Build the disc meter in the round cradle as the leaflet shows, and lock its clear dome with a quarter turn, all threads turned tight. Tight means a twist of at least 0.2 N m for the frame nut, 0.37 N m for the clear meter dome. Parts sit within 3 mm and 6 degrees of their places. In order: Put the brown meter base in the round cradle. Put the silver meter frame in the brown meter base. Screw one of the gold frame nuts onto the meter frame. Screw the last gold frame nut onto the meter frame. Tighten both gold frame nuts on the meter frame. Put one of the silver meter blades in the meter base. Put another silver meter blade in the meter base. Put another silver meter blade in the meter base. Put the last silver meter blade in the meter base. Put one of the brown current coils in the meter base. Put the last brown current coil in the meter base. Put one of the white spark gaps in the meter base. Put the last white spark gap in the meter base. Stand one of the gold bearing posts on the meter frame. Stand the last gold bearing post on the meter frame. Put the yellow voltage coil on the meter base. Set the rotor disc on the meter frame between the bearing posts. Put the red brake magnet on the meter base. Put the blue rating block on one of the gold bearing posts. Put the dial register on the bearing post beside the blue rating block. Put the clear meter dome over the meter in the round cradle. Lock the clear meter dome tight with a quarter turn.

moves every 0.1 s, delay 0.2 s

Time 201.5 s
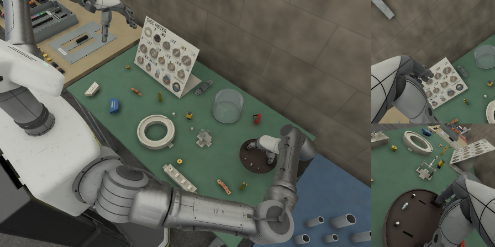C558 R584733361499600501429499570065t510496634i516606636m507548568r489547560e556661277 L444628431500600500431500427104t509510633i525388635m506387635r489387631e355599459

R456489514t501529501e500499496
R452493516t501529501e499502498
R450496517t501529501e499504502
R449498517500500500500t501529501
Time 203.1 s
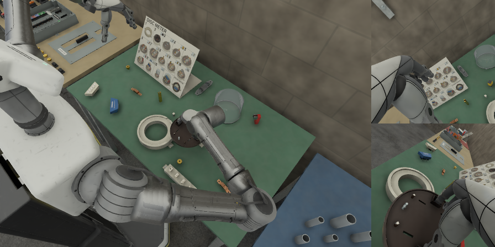C558 R503726390499600501430499571065t510496634i516606636m507548568r489547560e551676290 L443628431500600500431500427104t509510633i525388635m506387635r489387631e355599459

R453505515t501529501
R457508514t501529501
R462512511t501529501
R468516509t501529501
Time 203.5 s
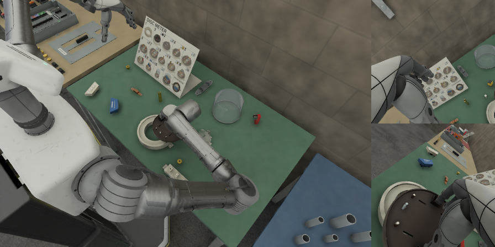C558 R482728397500600501431499572065t510496634i516606636m507548568r489547560e543687304 L443628432500600500431500427104t509510633i525388635m506387635r489387631e355599459

R475519507t501530501
R481522505t501530501
R488522502t501529501
R495518500t501529501
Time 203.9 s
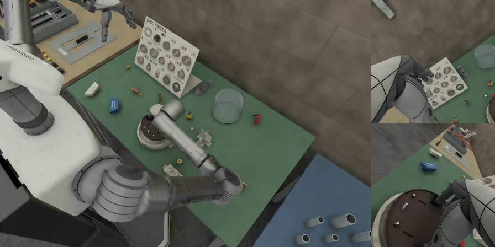C558 R468735402500600501431499572065t510496634i516606636m507548568r489547560e534696313 L443628432500600500431500427104t509510633i525388635m506387635r489387631e355599459

R498512499t501529501
R499504499t501530501
Rt501530501
Rt501529501
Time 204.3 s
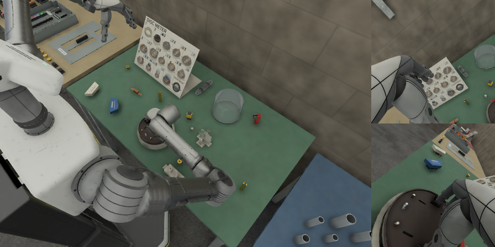C558 R464744404500600501431499572065t510496634i516606636m507548568r489547560e530700313 L443628432500600500431500427104t509510633i525388635m506387635r489387631e355599459

Rt501529501
Rt501529501
R501499498t501529501
R501499497t501529501
Rt502529501
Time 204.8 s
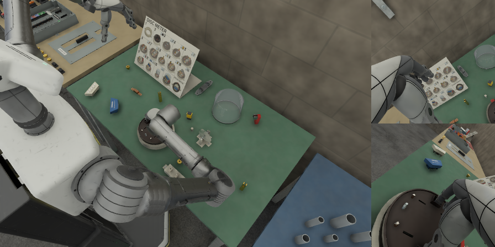C558 R464744404500600501431499572065t510496634i516606636m507548568r489547560e530700312 L443628432500600500431500427104t509510633i525388635m506387635r489387631e355599459

R501498498t502529501
Rt502529501
Rt502529501
Rt502529501
